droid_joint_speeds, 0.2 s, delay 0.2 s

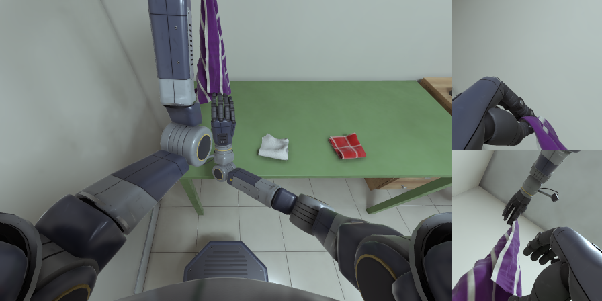R joints 2 30 -66 58 -125 -82 134, 559 30 1093, 96 7 29, -29 -2 96, 62, tips 15 8 124, 21 86 126, 4 85 126, -12 86 122, -28 88 109. L joints -25 76 9 78 -25 -60 3, 697 64 1422, 83 0 -56, -56 0 -83, 0, tips 13 -42 125, 22 -48 125, 7 -50 127, -13 -47 122, -28 -49 109. Torso joints 641. Base. Head 0 56. Camera 105 0 1490, 56 0 -83, 0 -100 0

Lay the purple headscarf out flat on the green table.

[-0.04, 0.02, 0.01, -0.05, 0.01, -0.05, 0.02, 0.35, 0.000, 0.000, 0.000, 0.000, 0.000, 0.000, 0.000, 0.000, 0.000, 0.000, 0.000, 0.000, 0.000, 0.000, 0.000, 0.00, 0.00, 0.00, 0.00, 0.00, 0.00, 0.00, 1.00, 0.000, 0.000, 0.000, 0.000, 0.000, 0.000, 0.000, 0.000, 0.000, 0.000, 0.000, 0.000, 0.000, 0.000, 0.000, 0.000, 0.000, 0.000, 0.00, 0.00, 0.00]
